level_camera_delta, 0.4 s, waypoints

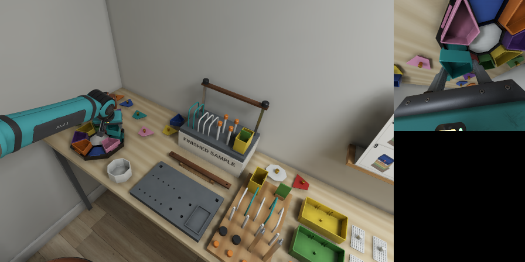R -345 673 730, -9 90 43, -98 0 -20, 58. Base. Camera 764, 5 68 73, 100 -7 0

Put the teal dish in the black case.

R500518500499500499490
